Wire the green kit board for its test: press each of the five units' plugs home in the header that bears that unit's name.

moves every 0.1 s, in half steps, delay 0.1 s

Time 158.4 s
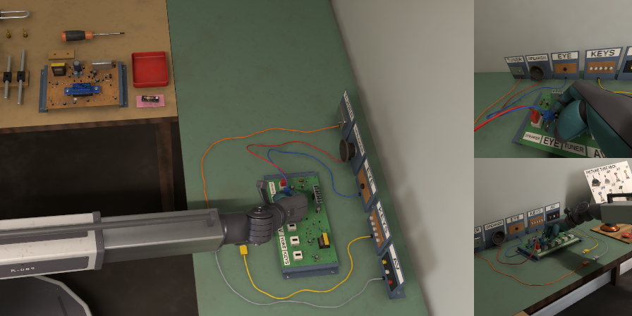C557 R558835441493570571600502508000t515535621i516563622m507532570r492529564l483531556e511797394

R501502498
R501502496
R502502493
R502502493
R502502493
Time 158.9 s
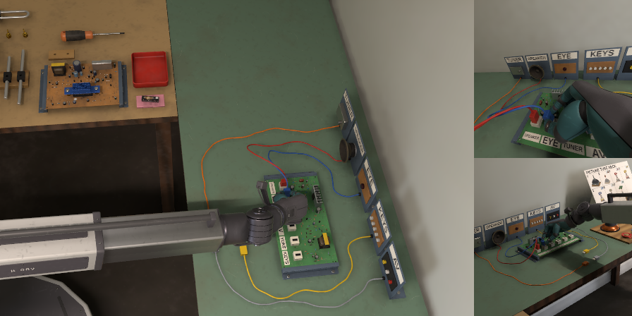C557 R558835441493570571600502508000t515536621i516563622m507532570r492529564l483531556e511797393

R502504491
R502504491
R502504491
hold
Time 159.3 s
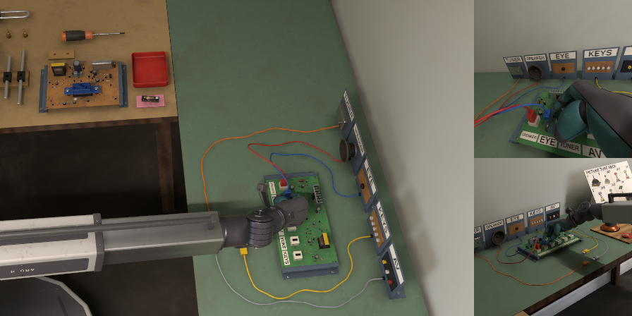C557 R558835439493570572600502508000t515536621i516563622m507532570r492529564l483531556e511798392

R501502498
R502502499t500514494i502485496
Rt500512495i502488497
Rt500511496i502490498
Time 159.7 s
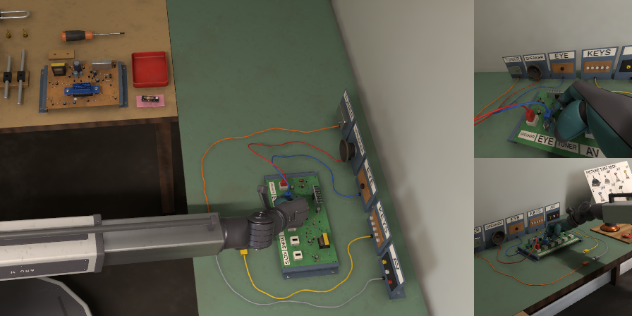C557 R558835438493570571600502508000t514537621i516562622m507532570r492529564l483531556e511798391

Rt501512495i502488497
Rt501514495i502486496
Rt501515494i502483496
Rt502516493i502482495
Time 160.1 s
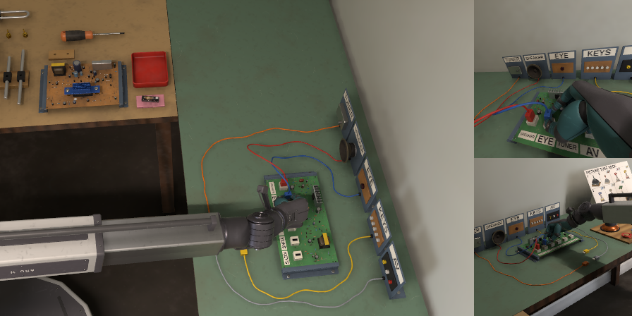C557 R558835438493570571600502508000t514537621i516563622m507532570r492529564l483531556e511798391

Rt502517493
Ri502483495
hold
R501502502
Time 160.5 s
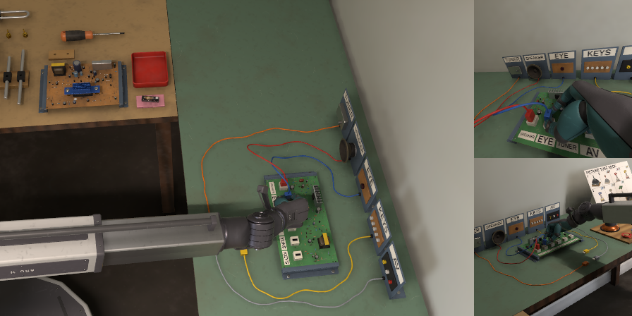C557 R558835438493570571600502508000t514536621i516563622m507532570r492529564l483531556e511798391

R499502504
R499504504500502500500
R499508502500504500500
R499508502500508500500
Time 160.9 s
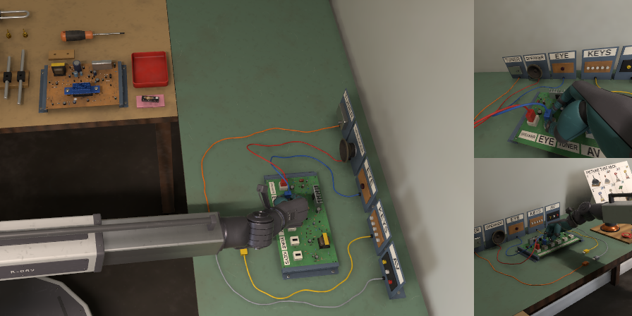C557 R558835439493570572600502508000t514536621i516563622m507532570r492529564l483531556e511798392

R499508502500508500500
R501510504500492500500
R503510503500476500500
R503510503500486500500
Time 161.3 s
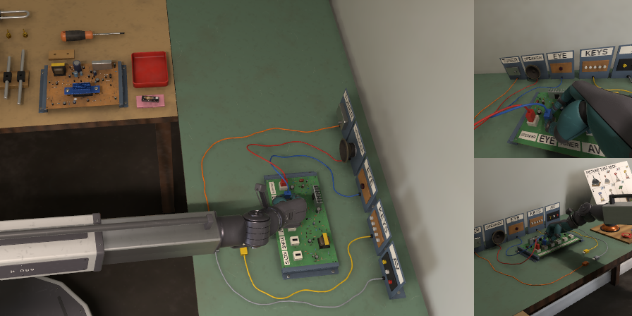C557 R558836439494569572600501506000t514536621i516563622m507532570r492529564l483531556e510799392

R499510502500502500500
R497508503498506501500
hold
R499508504501500502500
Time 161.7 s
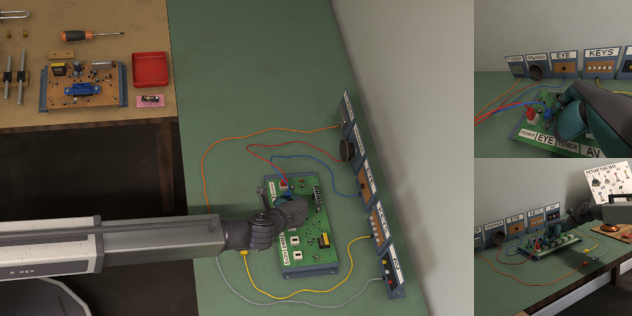C557 R558836439492570571599501510000t515537621i516564622m507532570r492529564l483531556e511799391

hold
hold
R497508505487500499500t501520491i503477493m500500501l501500501
R494508508477500498500t504531483i506466486l501500502
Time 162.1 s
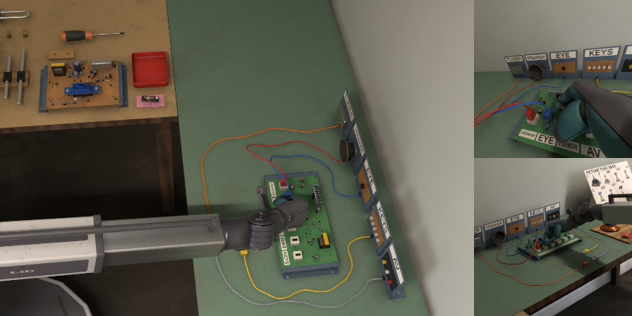C557 R558836439492569572599501510000t515537621i516564622m507532570r492529564l483531556e511799391

R494510508t504533481i507462483
R495512505492500502500i508460482l500500501
R495516504i507461483
R493522504m500500499
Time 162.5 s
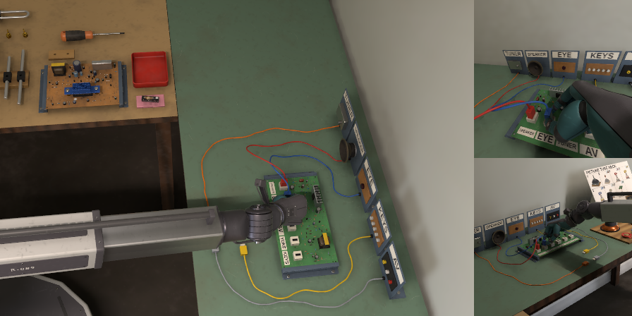C557 R558836439493576564600501509000t515539620i516565623m507532571r492529564l483531557e510796395

R493526504
R495528505t505530483i507460482
hold
hold
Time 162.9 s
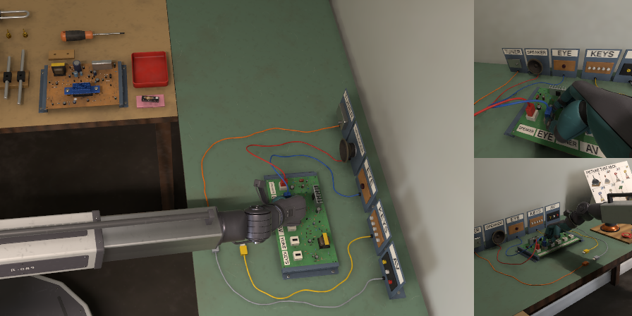C557 R557838439494577564600501509000t516540619i516566623m507532570r492529564l482531557e510797395

R497512505
R499506502
R501500502501500502500
R502498501501502502500
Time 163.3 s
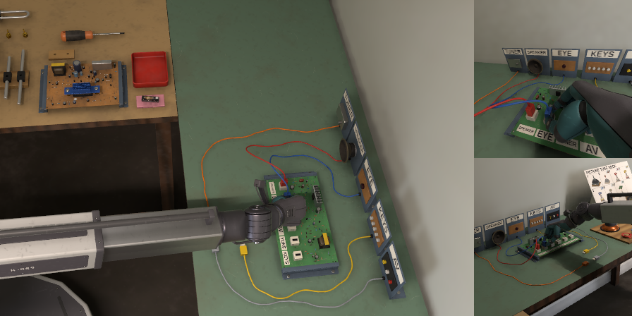C557 R557837439493577564600501509000t515540620i516566623m507532570r492529564l482531557e510797395

R502498501
Rt506529484i507464486l501500500
Rt505522489i505473491m500500499r500500498
Rt504515494i503482495l501500499
R500500500l501500500
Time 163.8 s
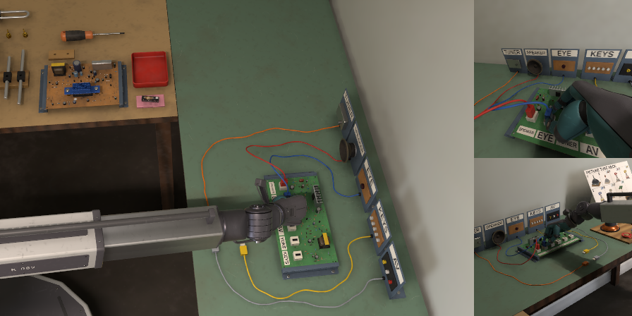C557 R557837439493577564600502509000t514538620i515565623m507532569r492529564l483531556e510796395

hold
Rt504513495i503483496
R500502500t503512495i502485497l501500501
R502504499t502509497i501489498m500500501r500500499l500500501
R504504501t500503499i500496499m500500501r500500499
R502500499t500502500i500499500m500500501r499500500l500500499
R495482489t500502500i500501500m500500499r499500500l501500500
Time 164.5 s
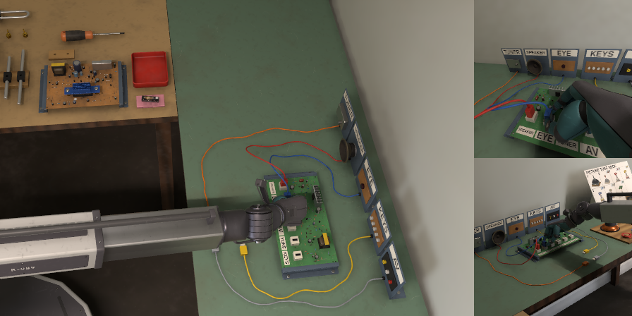C557 R558837439493577564600502509000t515536621i516565623m507532570r492529563l483531556e511796395

R488462478497502497500t500502500m500500499r500501500
R481460476492500486500t500500499i500499500r501500500
R474468482487500475500t500497500i500501500
R470478488481500470500t500489500i500507500m500501508r500500506l500500502
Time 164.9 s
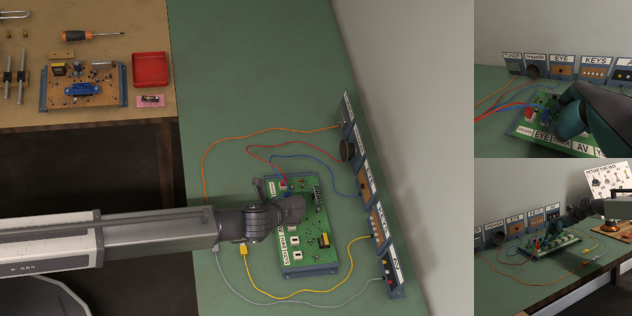C557 R555831435497579562600497508000t515538621i516566623m507532569r492529564l483531555e506791393

R464482489479502468500t500489501m500501506r499501506l499500507
R460486490479504468500t500491501i499504500m500502511r499501505l499501511
R456490491478504471500i499500500m500501505r499502508
R452492490476506473500r500502507
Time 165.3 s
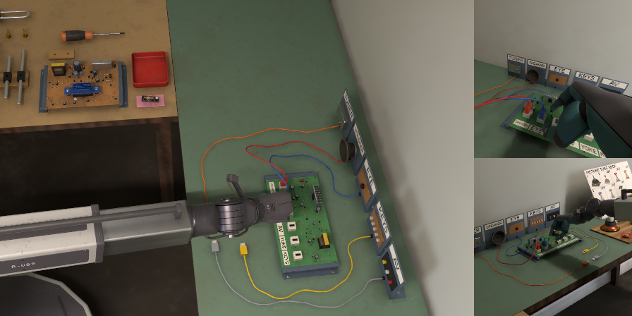C557 R549827432517585550597476509011t515527622i515572623m507533577r492529570l482531562e491789394

R448494491475510476500i500498500m499501503r500501504
R446498492471512479500i500499500r500501503l500501504
R444502492470512481500m500501503
R443504495469512486500m500501503
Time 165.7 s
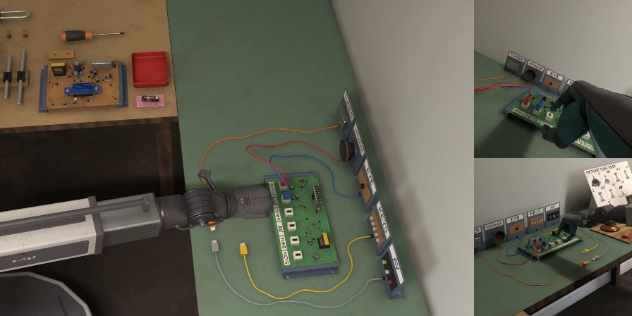C557 R538825430536588531591460509013t515525622i515571623m506535582r492531577l482532568e473789399

R443506495466512490500m500501503
R447508496464514497500m500501503
R451510497463514500500
R456512497464512504500
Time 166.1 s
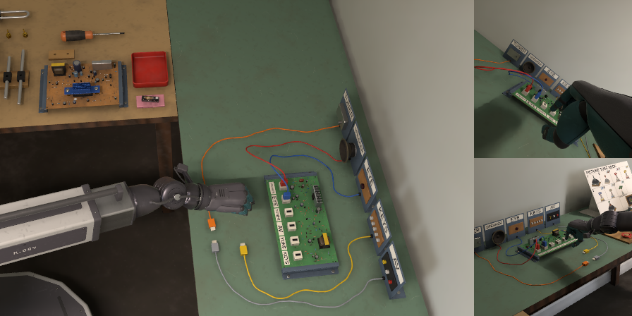C557 R525827428544589507589455512014t515525622i515571623m506536585r491532578l482532570e458789406

R460514498465510507500
R465516499464510512500
R467518501464508514500
R471518502465506516500
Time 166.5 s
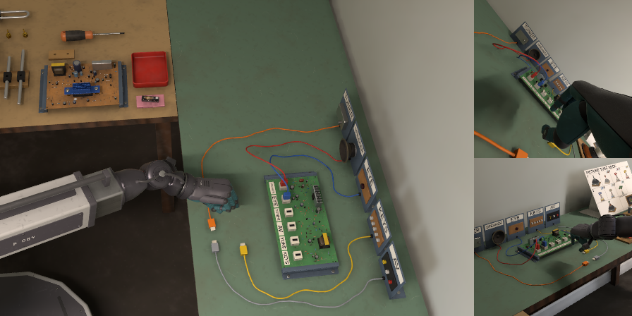C557 R516829427541589480591462517014t515525622i515571623m507536586r491532578l482532570e451789415

R478518502465506516500
R482520503465506516500
R484522502465504518500
R486522502466502520500
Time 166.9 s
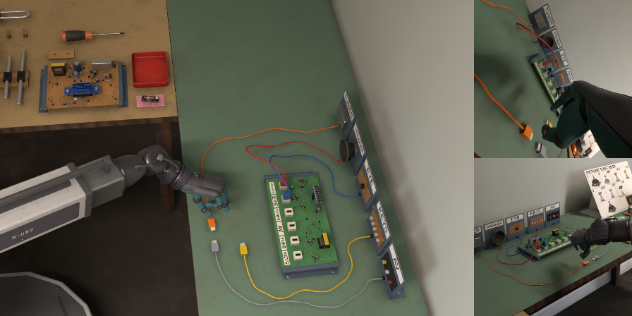C557 R510833426530584456595477521014t515525622i515571623m507536586r491532578l482532570e450791424

R490520503468500519500
R495518504473500516500
R496516501478500512500
R498514501487500506500
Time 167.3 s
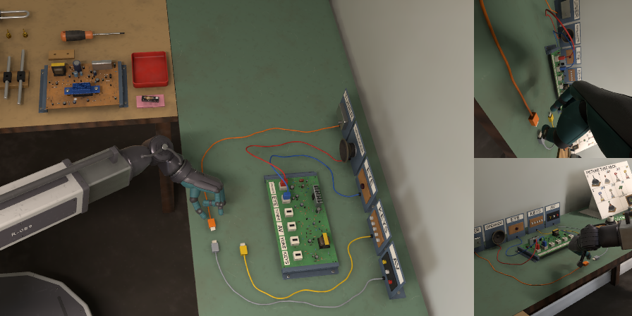C557 R507837426520575437597494524014t515525622i515571623m507536586r491532578l482532570e453794432

R500512500495500504500
hold
R502502499
hold
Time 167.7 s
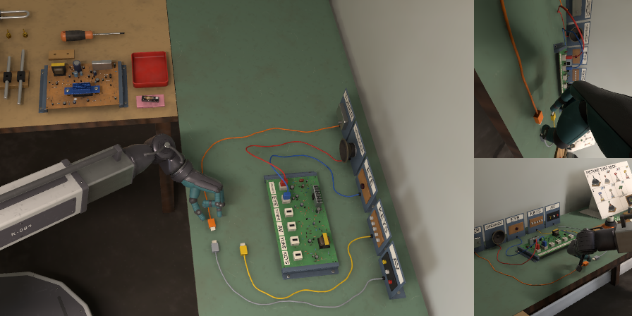C557 R507839426518571432597498524014t515525622i515571623m507536586r491532578l482532570e454796435

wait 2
R503508495
R506518490500498500500
R504526491
R503528495t500502500i500496500
R501522498i501494499
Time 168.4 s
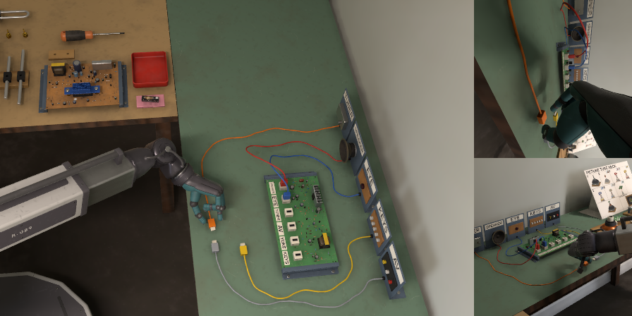C557 R507843425519571432597498525014t515525622i515571623m507536586r491532578l482532570e454799433

R502514499t501507499i501490499m500500499r500499498l501500499
Rt500502500i500499500m500500501r500499500l500500501
R502504499502500501500t501504499i500498500m499500500r500500499l501500500
Rt502511497i501492498m500499496r500499496l501499497
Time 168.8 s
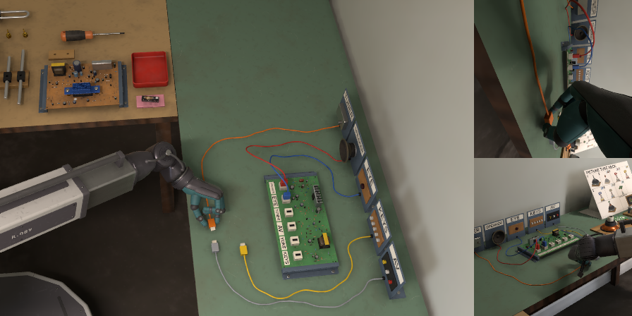C557 R508846425519571432597498525006t514529622i516564622m506536586r491531578l482532570e454801433

Rt503516495i502484496m500498496
Rt503517494i503483495m501498496r500499496l502499496
Rt503515495m500498496r500499496l502500496
Rt503515495m500499496r500499496l501500496
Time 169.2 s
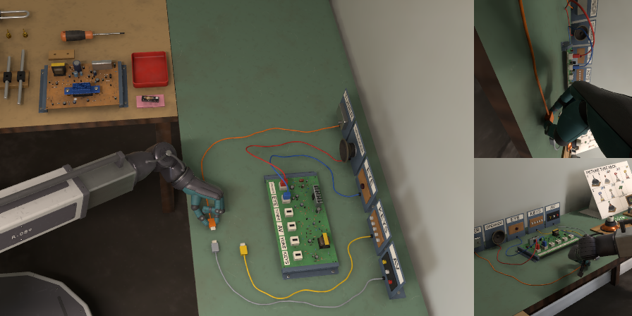C557 R508846425518572433597498525000t514533621i516561622m507534582r492530574l483531565e454801433

Rm500499496r500499496l501499496
Rm500499496r500499496l500499496
Rm500499496r500499496l500500496
Rm500499496r500499496
R501500498m500499496r500500496l500501498
R501488498507500496500
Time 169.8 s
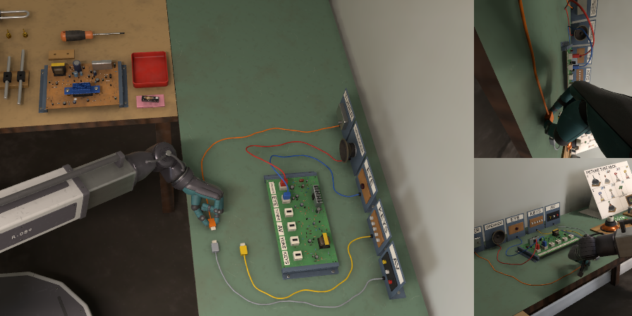C557 R508846425518572433597498525000t514533621i516561622m507532575r492528568l483531558e454801433

R504476499515500494500t502512496i502486496m500500497r500500497
R508468498525500491500t501507498i500492498r500500497
R513468494532500487500t501505499i500494499m500501498
R517470495536498486500r500501498
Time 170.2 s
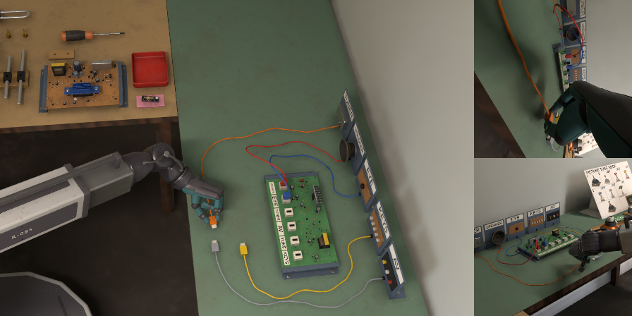C557 R508842425521578441597492524000t514533621i516561622m507532571r492528565l483531557e453797429

R520470497536496486500
R524470496536496486500t502508498i501493499
R528474497538494488500t502510497i501492498
R534476497538494488500t502512496i502490498
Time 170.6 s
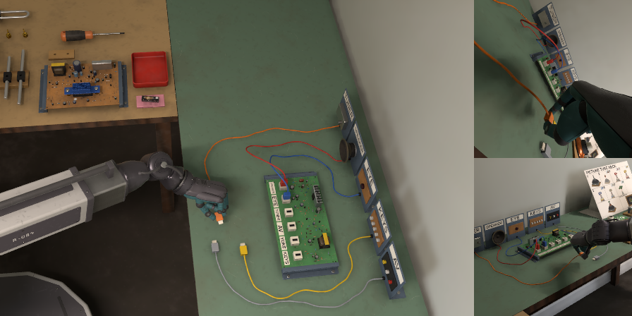C557 R513835425531588464595476522000t514532622i516560622m507533570r492529564l483531557e452791419

R538476496537492490500t502513495i502488497
R543480497538490494500t502515495i502486496
R547482498538490496500t502517494i502485496
R552482500537490498500
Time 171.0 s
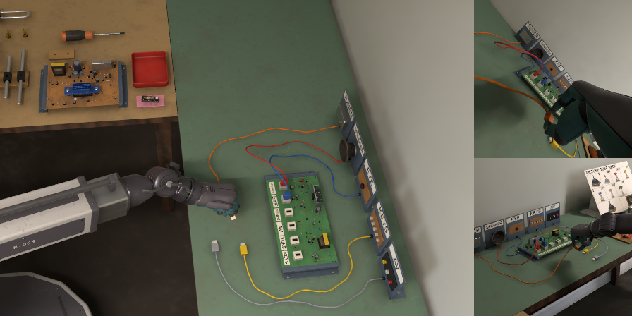C557 R521830425538592491592464519000t514532621i516560622m507533570r492529564l483531557e456789409

R556484501537488500500
R560488500536486505500
R562490500536488509500
R565492501535488513500
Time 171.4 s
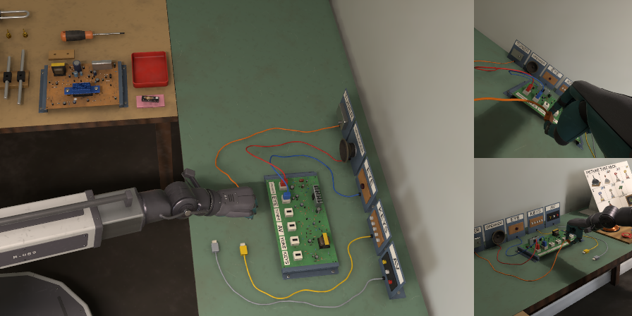C557 R532827426536591519591461516000t514532621i517560622m507533570r492529564l483531557e467788399

R563496502536488517500
R561500502532488520500
R559504503531490523500
R554508502530492525500
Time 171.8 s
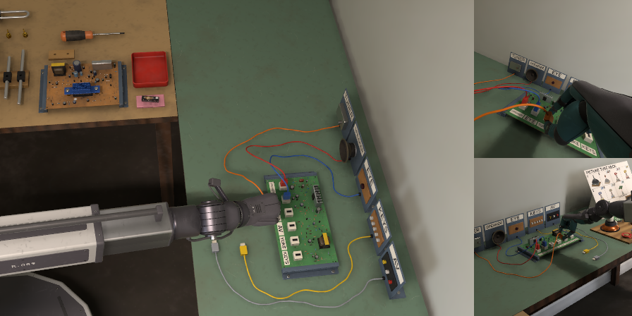C557 R545826427523587544594468514000t514532621i517559622m507533570r492529564l483531557e485788391

R549510503528492528500
R544514503527494530500
R539518500524496529500t503512496i501492498m500500499
R529516500519498526500t503510496i500494498
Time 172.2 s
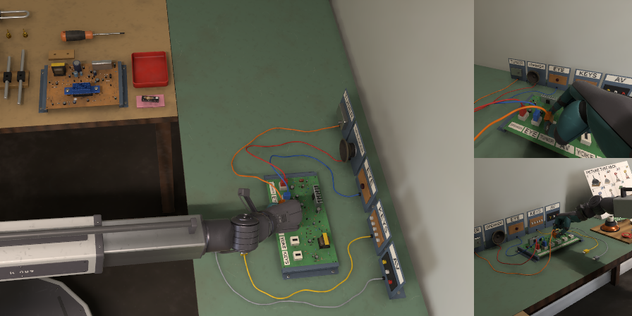C557 R555828429503579562598485514000t514532621i517559622m507533570r492529564l483531557e503791385

R521514501513500519500t503507497i500496499
R515512500509502510500m500500501
R510512499
R504508501501500502500t501508498l501500501
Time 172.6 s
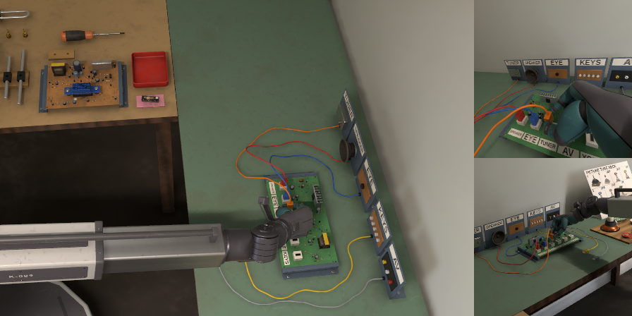C557 R560831429492571570599498513000t515532621i516560622m507533570r492529564l483531557e513794383

hold
hold
hold
hold
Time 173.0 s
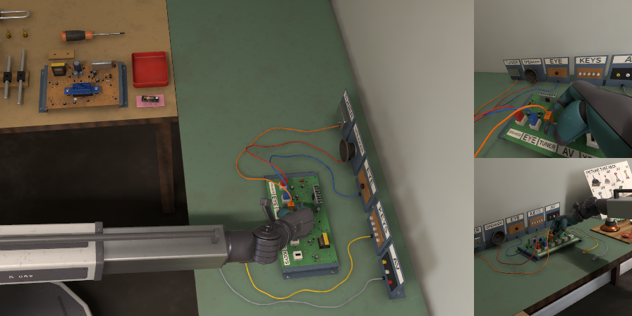C557 R560832429491570571599499513000t515532621i516561622m507533571r492529564l483531557e513795383

R502504499503498503500
R504508499506496509500
R504510499
R502510499
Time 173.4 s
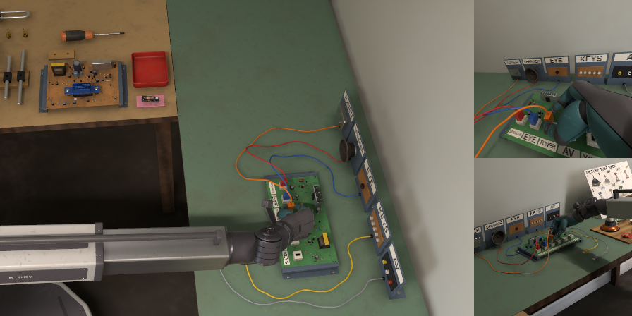C557 R560832429488568572599501515000t515532621i516561622m507533571r492529564l483531557e515796382

R500508500
R500508500
R501506502t500507498m500500501
R502504501t500508498i501494499
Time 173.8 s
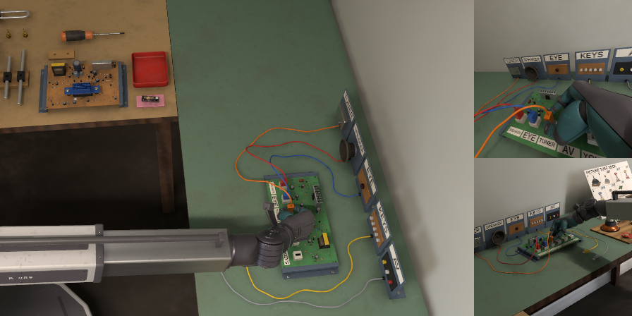C557 R560834429487568572599502515000t515532621i516561622m507533571r492529564l483531557e516798381

R502506499i501495499
R500506500i501494499
Rt500510497i501492498m500500499
R501506502t500512496i501490498
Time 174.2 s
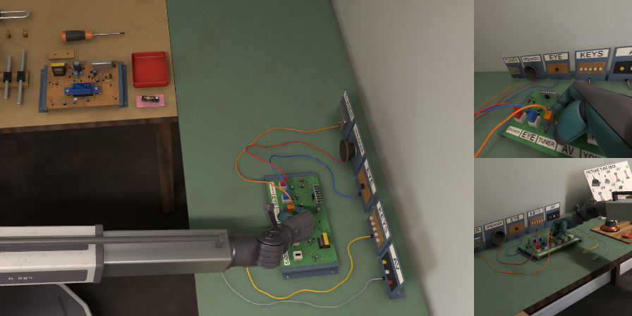C557 R560835429488568572599502515000t515532621i516561622m507533571r492529564l483531557e516799381

R501506502500504500500t500513495i502488497
R498508501500508500500t500514495i502486496
R496508501500508500500t500516494i502484496
R499508502500506500500m500500499
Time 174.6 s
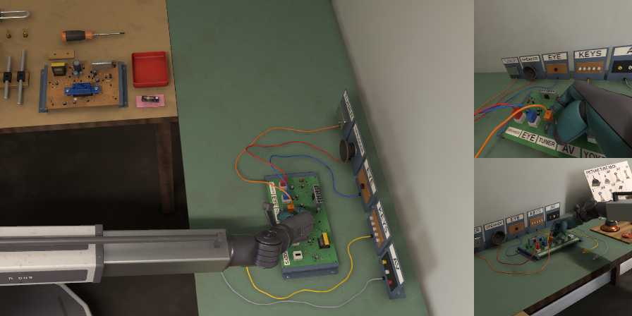C557 R560835429490568573599502512000t515533621i517561622m507533571r492529564l483531557e514799382

R501510504500490500500
R501510504498474501500
R501510502499484502500
R499510502501502502500
